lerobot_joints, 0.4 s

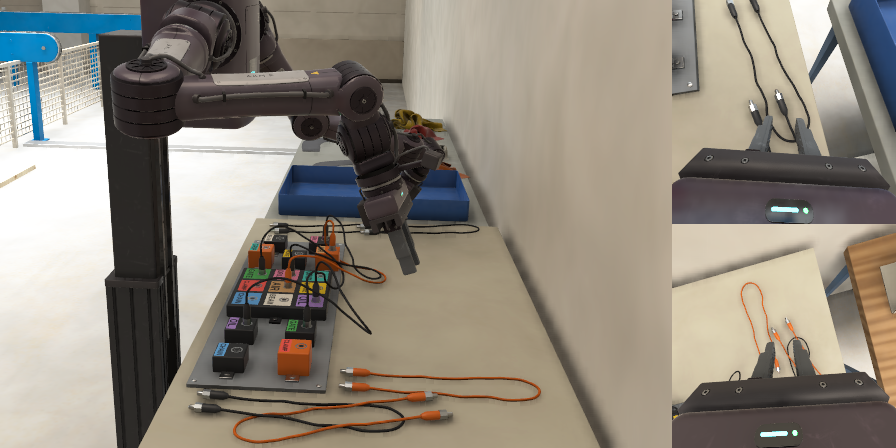R joints -16 78 13 116 -72 -23 -63, 442 -417 252, 37 -6 -93, -17 -99 0, 25. L joints 27 25 2 43 13 -102 -49, 412 526 52, -54 14 -83, 26 97 0, 32. Torso joints 927. Base. Camera 385 -1541 670, -5 95 -31, 100 6 2
{"right_j1.pos": -15.5, "right_j2.pos": 78.3, "right_j3.pos": 12.6, "right_j4.pos": 116.1, "right_j5.pos": -72.2, "right_j6.pos": -22.8, "right_j7.pos": -62.6, "right_grip.pos": 23, "left_j1.pos": 27.0, "left_j2.pos": 25.3, "left_j3.pos": 2.2, "left_j4.pos": 42.5, "left_j5.pos": 13.2, "left_j6.pos": -102.2, "left_j7.pos": -48.6, "left_grip.pos": 29, "t1.pos": 926.6, "forward.pos": 0.0, "left.pos": 0.0, "turn_left.pos": 0.0}

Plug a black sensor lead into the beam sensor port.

{"right_j1.pos": -15.5, "right_j2.pos": 78.3, "right_j3.pos": 12.6, "right_j4.pos": 116.1, "right_j5.pos": -72.2, "right_j6.pos": -22.8, "right_j7.pos": -62.6, "right_grip.pos": 23, "left_j1.pos": 21.2, "left_j2.pos": 25.3, "left_j3.pos": 5.2, "left_j4.pos": 46.3, "left_j5.pos": 13.6, "left_j6.pos": -100.7, "left_j7.pos": -49.6, "left_grip.pos": 29, "t1.pos": 926.6, "forward.pos": 0.1, "left.pos": 0.0, "turn_left.pos": 0.0}
